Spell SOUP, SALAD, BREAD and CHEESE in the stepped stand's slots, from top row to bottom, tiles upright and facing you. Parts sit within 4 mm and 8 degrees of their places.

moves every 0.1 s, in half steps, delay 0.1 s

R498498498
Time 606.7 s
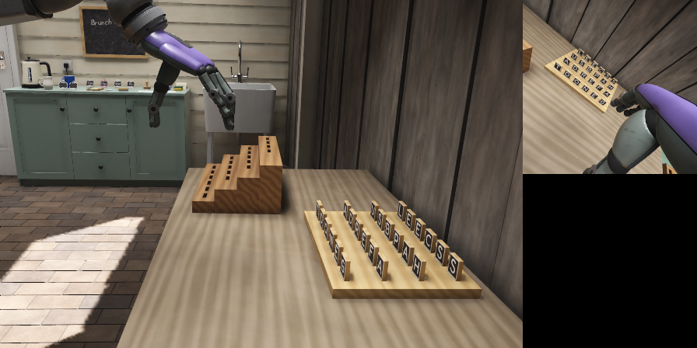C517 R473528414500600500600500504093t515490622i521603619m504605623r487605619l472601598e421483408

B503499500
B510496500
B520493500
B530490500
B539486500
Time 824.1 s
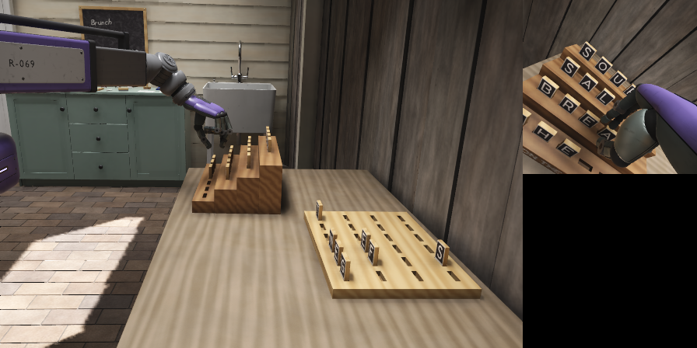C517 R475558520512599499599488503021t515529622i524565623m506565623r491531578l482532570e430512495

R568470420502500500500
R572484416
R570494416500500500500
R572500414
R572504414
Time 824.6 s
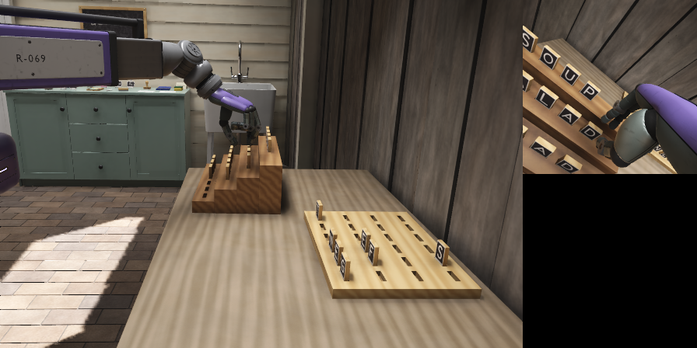C517 R493556500511599500599489504021t515529622i524565623m506565623r491531578l482532570e445508475

R572506414
R570504414500500500500
R570504414
R570504414
R570506416
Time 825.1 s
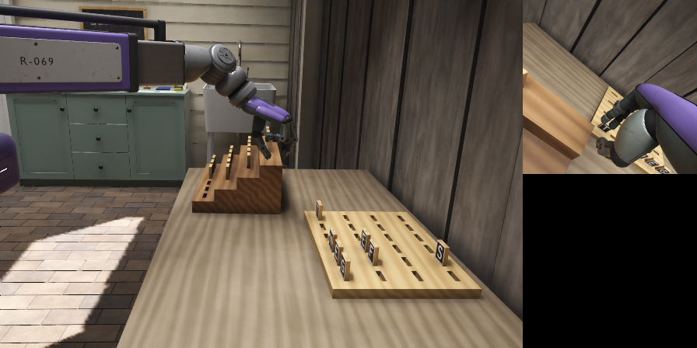C517 R513558477511599500599489504021t515529622i524565623m506565623r491531578l482532570e461510455

R572506414
R570504414
R570504414502500500500
R570506414
R572508414
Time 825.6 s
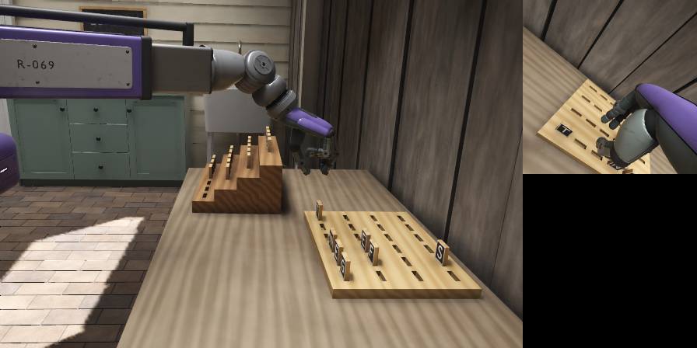C517 R532560454510599501599490504021t515529622i524565623m506565623r491531578l482532570e478511436

R570516416
R566528420
R556546430
R544560444
R524554468
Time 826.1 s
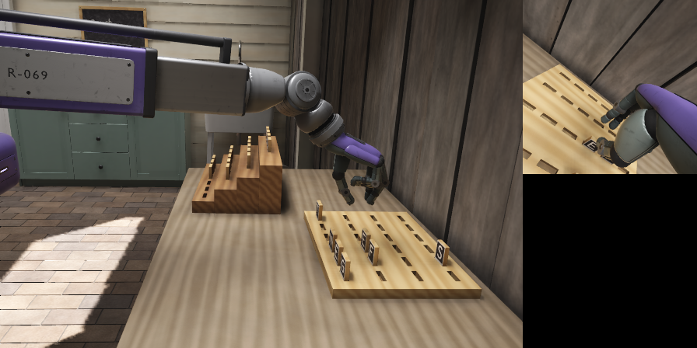C517 R549570435510599501599490504021t515529622i524565623m506565623r491531578l482532570e493520421

R508542486
R500522496
R498504498
hold
hold
hold
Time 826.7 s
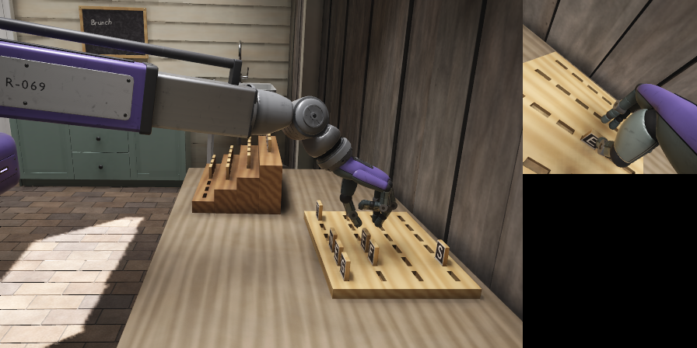C517 R550576433511599501599489504021t515529622i524565623m506565623r491531578l482532570e494525420

hold
R498512498
R498528496
R500528498
R500520498
R498510498
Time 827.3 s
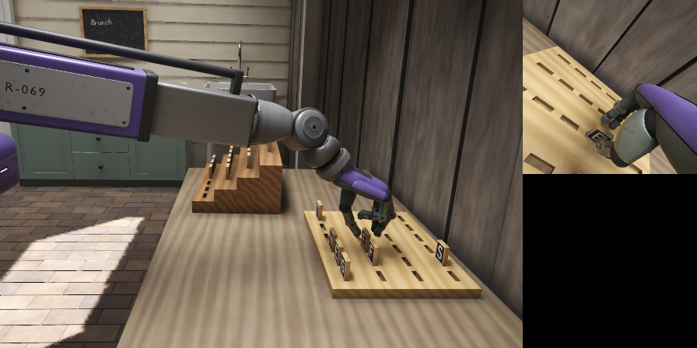C517 R550582433511599501599489504021t515529622i524565623m506565623r491531578l482532570e494530420

hold
hold
Rt501508500i498496499m498497500
Ri498495499
Rt501508500m498496500
Rt501505500i499497499m499496500
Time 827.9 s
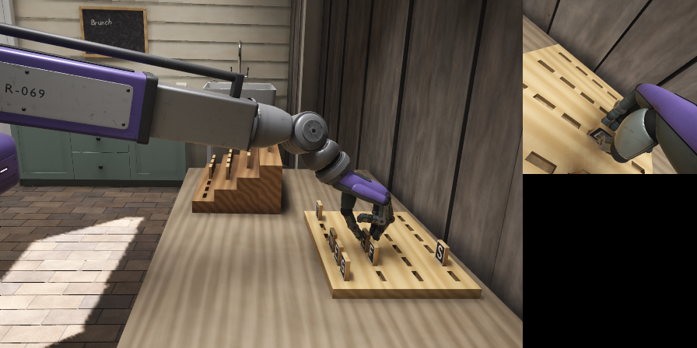C517 R550582433511599501599489504009t516537622i522561622m504562623r491531578l482532570e494530420

Ri499497499
Rt500502500i499497499m500496500
Rt500504499i500497499
Rt500506498i500497499m500496500
Rt500508497i500497499
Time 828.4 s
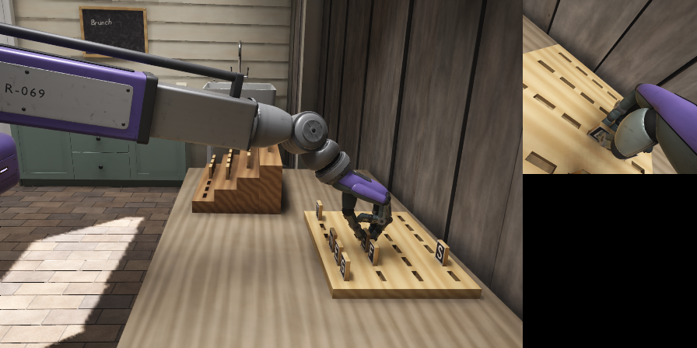C517 R550582433510599501599489504005t516538623i521559621m504558624r491531578l482532570e494530420

Rt500509497m500496500
Rt500510496m500494498
Rt500511496m501492497
R498496498
R498482498
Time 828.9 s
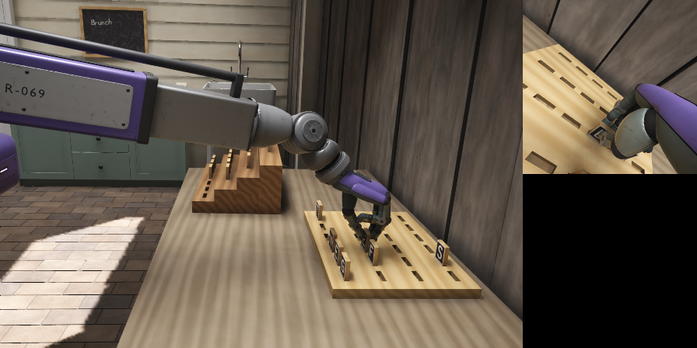C517 R550582433510599501599490504004t516539622i521559621m504558625r491531578l482532570e494530420

R498462498t498501500
R496436502
R490414508t497503499
R474410522t498506498i500497500
R458416538t498509496i500497499
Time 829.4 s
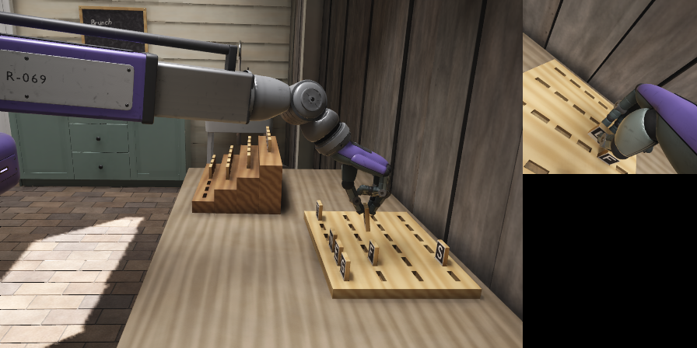C517 R548565436511599501599489504004t515537623i521558621m504555624r491531578l482532570e491516422

R444432552498500498500i500497499
R434448564498500496500
R428462570498500496500
R426472572498498496500
R422482574498498494500
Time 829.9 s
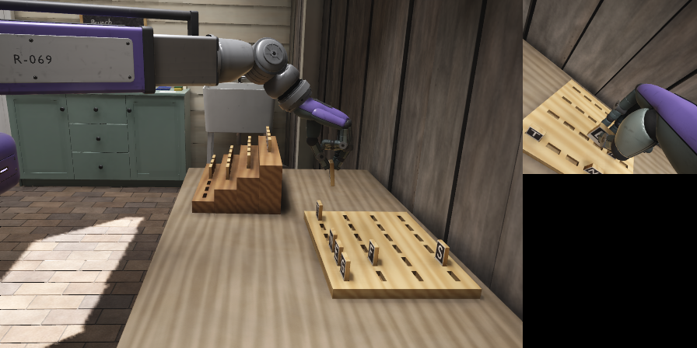C517 R530552453514599499599486504004t514537622i521557621m504555624r491531578l482532570e474506436

R422490574498498494500
R422492574498498494500
R424494574496500494500
R422494574496500492500
R424494574496498492500
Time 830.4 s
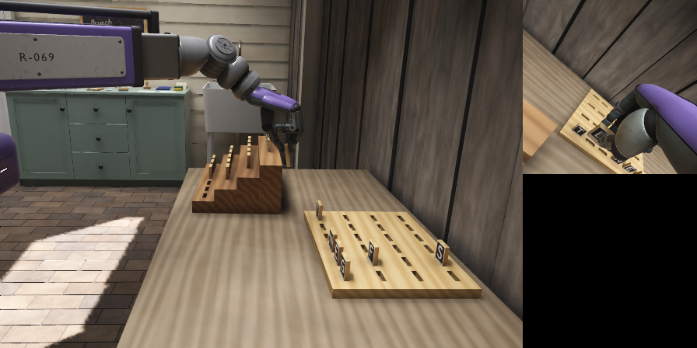C517 R510550474521598495598479505004t514537622i521557621m504555624r491531578l482532570e453506453

R424492574498498492500
R424492574498498492500
R422494574496498494500
R422496574496498494500
R424500574498500494500
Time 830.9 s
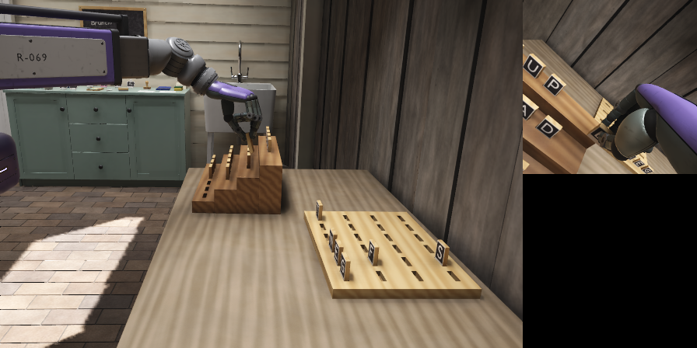C517 R489548494529595492596472508004t514537622i521557621m504555624r491531578l482532570e434507471

R424506574498500496500
R426514572498498496500
R428526570
R436546562500500498500
R446564554
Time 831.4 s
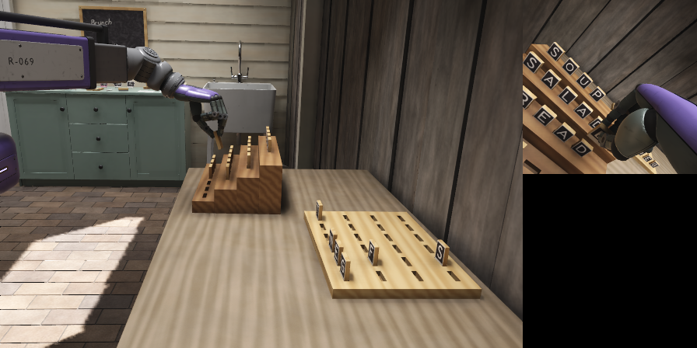C517 R469555514533594491594468508004t514537622i521557621m504555624r491531578l482532570e418514489

R464580536
R482584518
R494568504
R498544498
R500520498
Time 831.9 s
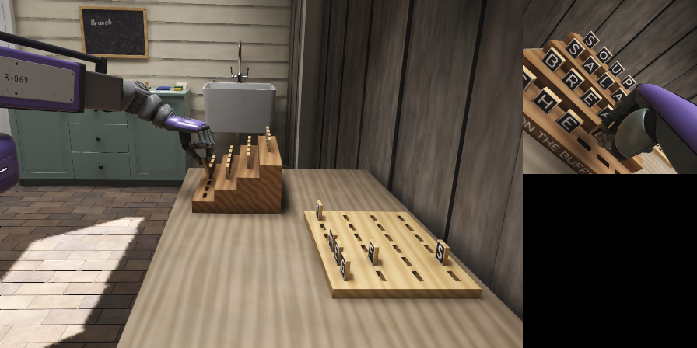C517 R464574519533594491594467508004t514537622i521557621m504555624r491531578l482532570e413530494

hold
hold
hold
hold
R504504498500490508500
R508508498500484514500
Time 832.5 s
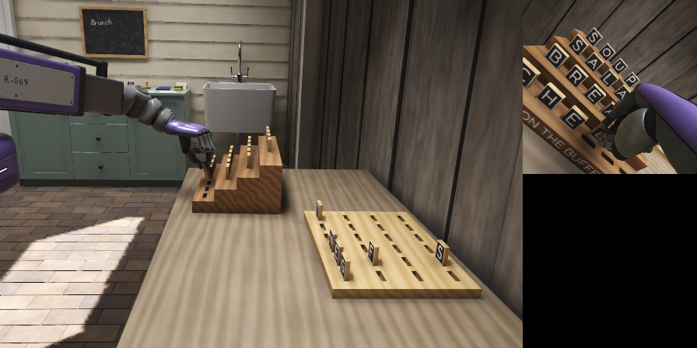C517 R464575519531595491595470511004t514537622i521557621m504555624r491531578l482532570e415530493

R506508498500488510500
R500506498500496504500
R498504500
R496500502
R496498502
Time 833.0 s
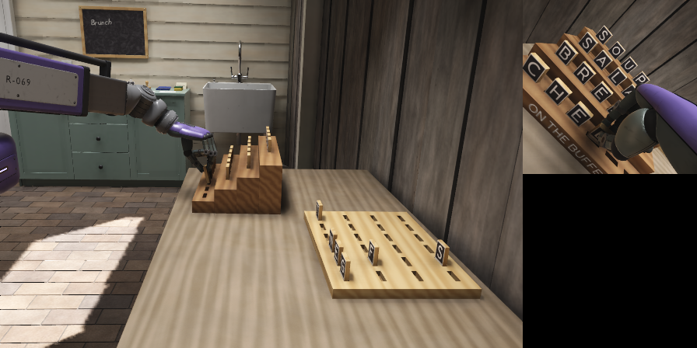C517 R464577520527596493595475516004t514537622i521557621m504555624r491531578l482532570e416530492

R496500502502500502500
R506502498506502514500
R516504492510502524500
R516510488514502524500
R512512488516500520500
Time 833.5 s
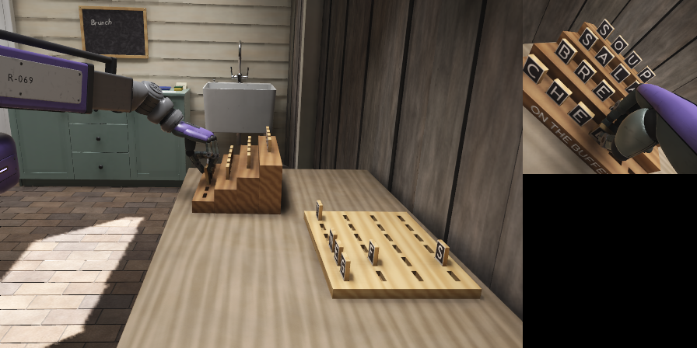C517 R466579519514599499598487513004t514537622i521557621m504555624r491531578l482532570e422528489

R508506490512500510500
hold
hold
Rt497492500i500504501m500504500
Rt498493499i499503500
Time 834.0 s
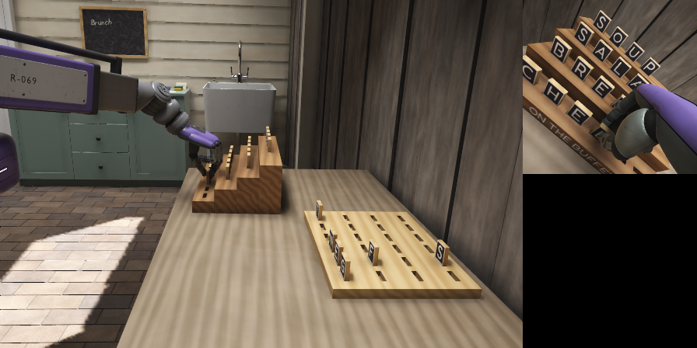C517 R467580518509599504599490513006t513536622i521558621m504556624r491531578l482532570e425528486

Rt499493499i499503500m501504500
Rt499494500i500505501m500504500
Rt499498500i500502501m500504500
Rt499501500i500499500m499504500
Rt500502500i500499500
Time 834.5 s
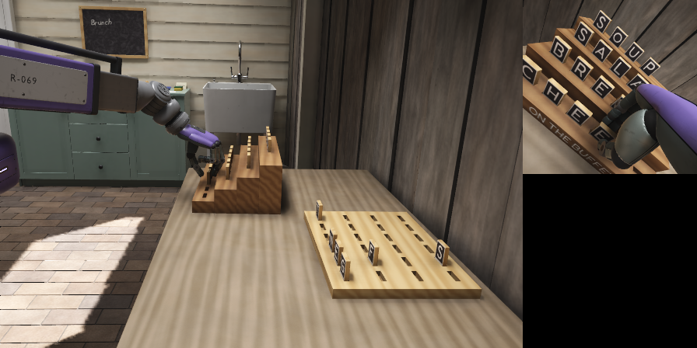C517 R467580518509599504599490513019t511529622i521563622m504563624r491531578l482532570e425528486

Rm500501499
Rt500501500i500499500m500500499
Ri500500501
hold
Ri500502500
R500496498t504499500i503503500m502502500
R500482498
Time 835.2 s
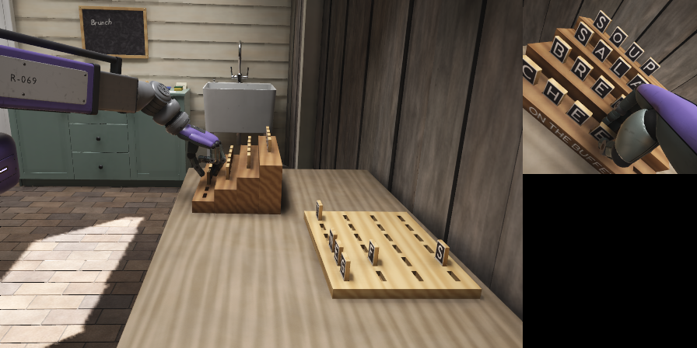C517 R467580518509599504599490513018t511530622i521563623m504564623r491531578l482532570e425528486

R502464498
R508438492
R520418480
R540418464
R560432448
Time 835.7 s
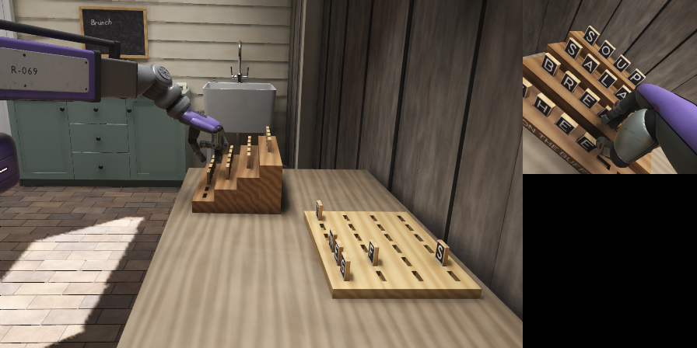C517 R470565516509599504599490513021t515530622i524565623m506566623r491531578l482532570e428514482

R572452438
R578470432
R582486430498502500500
R584494428
R582500428500502498500
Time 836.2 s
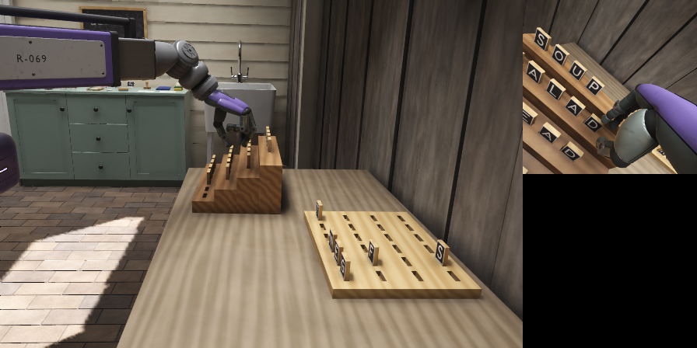C517 R490556499508600504599491512021t515530622i524565623m506566623r491531578l482532570e446508468

R582502428500504498500
R582504428
R582504428498504498500
R580504430
R580506430498504498500
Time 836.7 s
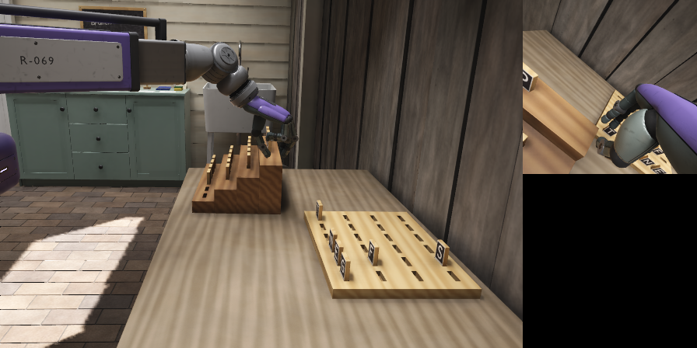C517 R513557479509600503599491510021t515530622i524565623m506566623r491531578l482532570e464509454

R580506430
R580504428498504498500
R582504428
R580506430500504498500
R582504428
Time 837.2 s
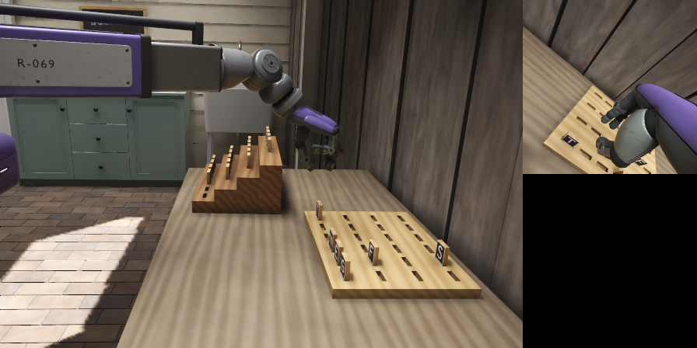C517 R536559461509600502599491507021t515530622i524565623m506566623r491531578l482532570e484511440

R582504428498502498500
R582504428498502498500
R580504430498504498500
R580504430
R582506428
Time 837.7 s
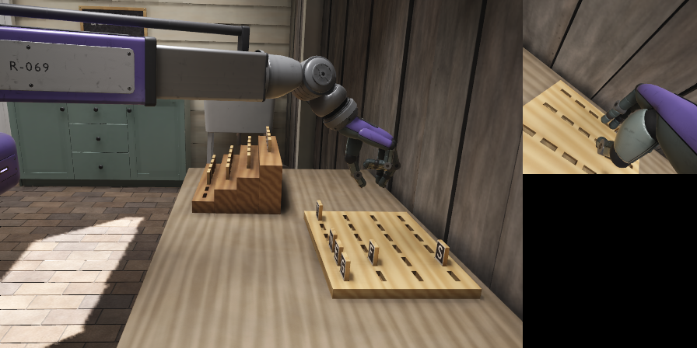C517 R558561442510600500599490505021t515530622i524565623m506566623r491531578l482532570e504513426

R580512430
R576522432
R564540440
R552554452
R532550470
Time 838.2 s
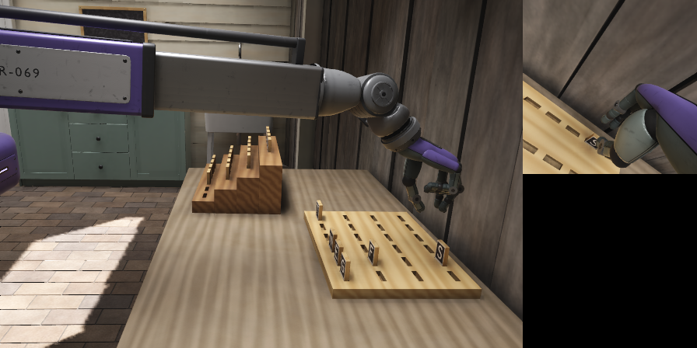C517 R579569424510600500599490505021t515530622i524565623m506566623r491531578l482532570e523521412

R512538486
R500518494
hold
hold
hold
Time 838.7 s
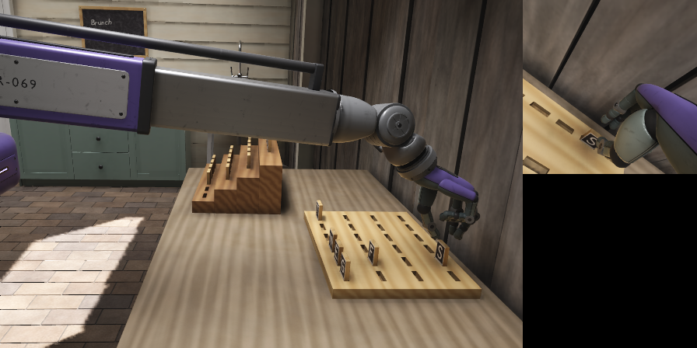C517 R582576422510599500599490504021t515530622i524565623m506566623r491531578l482532570e525525411

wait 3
R496498498
hold
hold
R498496500
R498498500
R498512498
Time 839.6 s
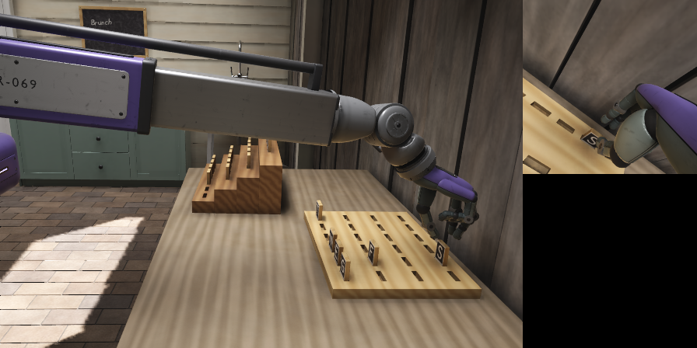C517 R582576422510599500599490504021t515530622i524565623m506566623r491531578l482532570e524526411

R498526498500502500500
R498526498
R498520498
R498510498
hold
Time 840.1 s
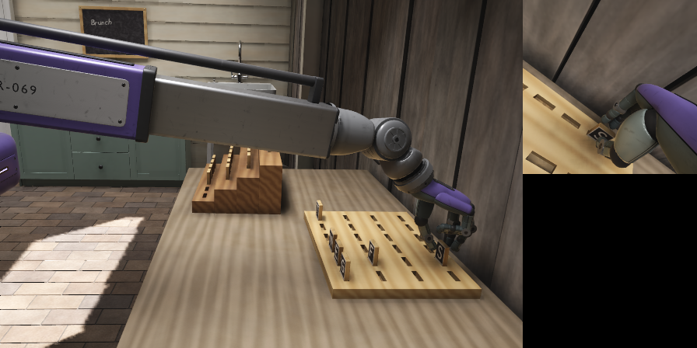C517 R582582422510599500599490504021t515530622i524565623m506566623r491531578l482532570e524531412

hold
Rt501507500i498496499m498497500
Rt500507501i498495499
Rt500507500m498496500
Rt500506500i499497499m499496500
Ri499497499
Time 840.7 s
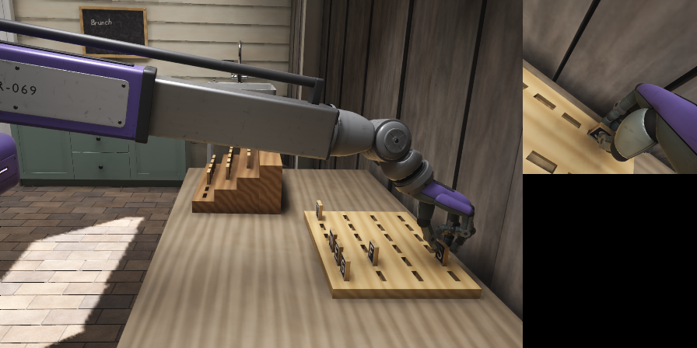C517 R582582422510599500599490504008t516538622i522560622m504561623r491531578l482532570e524531412

Ri500497499m500496500
Rt500503499i500497499
Rt500505498i500497499m501496500
Rt501507498
Rt501509497i500497500
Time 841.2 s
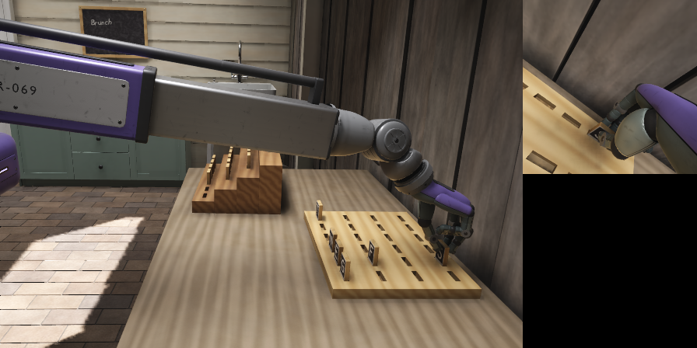C517 R582582422510599500599490504005t516539622i521559622m504558624r491531578l482532570e524531412

Rt500510496m500496499
Rt500510496
R498496498
R498480498
R498460500
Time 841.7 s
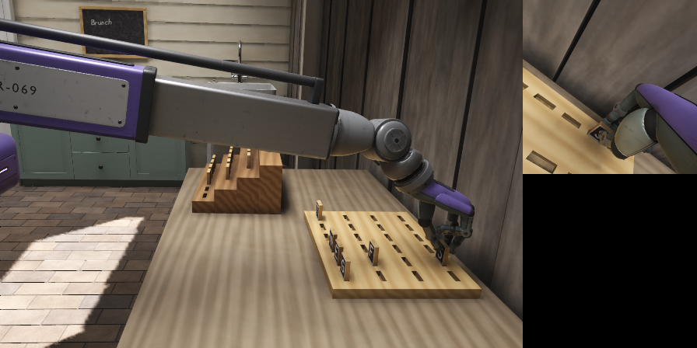C517 R582580422510599500599490504004t516540622i522559622m504559624r491531578l482532570e524530412

R490434504
R478412512
R456412528
R438424544
R424442554500500498500
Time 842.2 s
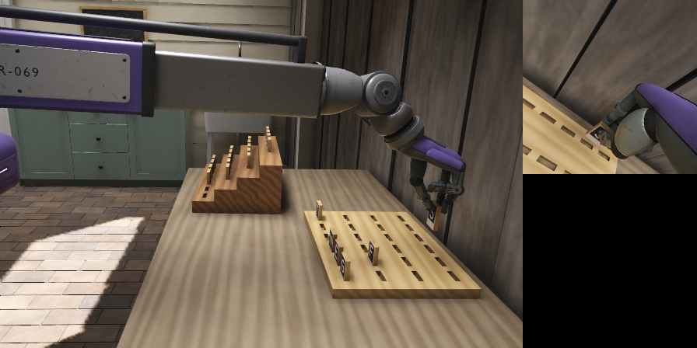C517 R573561428511599500599489504004t516540622i522559622m504558624r491531578l482532570e516513417

R416458558
R410472562498498498500
R410480564498498496500
R408486564498500494500
R408490562498500494500
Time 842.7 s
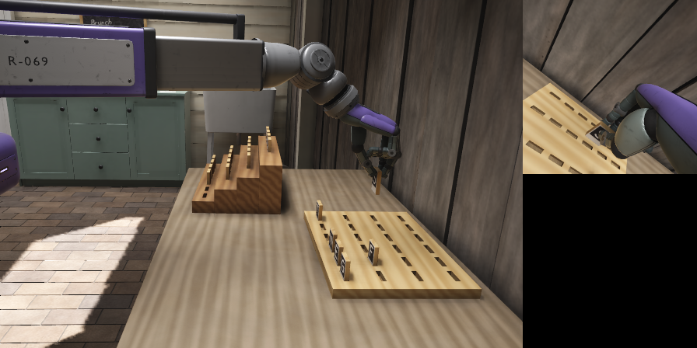C517 R549554445515599498599485504004t516540622i522559622m504558624r491531578l482532570e492508431

R408490564498498496500
R408490564498498494500
R408490564498498494500
R408492564496498494500
R408492564496498494500
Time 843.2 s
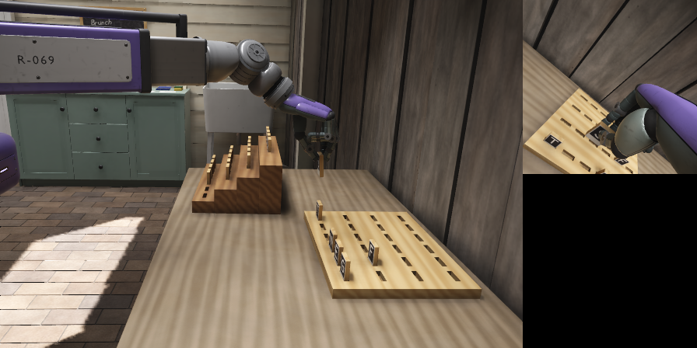C517 R522551465522597495597479506004t516540622i522559622m504558624r491531578l482532570e467508445

R406492566498500492500
R408490564498500494500
R410490564496498494500
R410492564496498494500
R410494564498498494500
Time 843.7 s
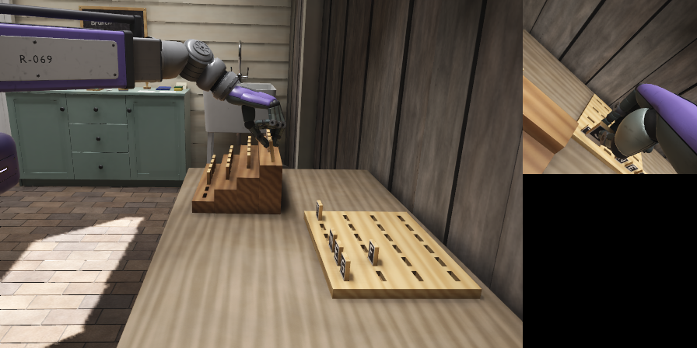C517 R498549483529595492596472508004t516540622i522559622m504558624r491531578l482532570e443508459

R410496564498498496500
R408500564498500496500
R410510564
R414522562498500498500
R420542556
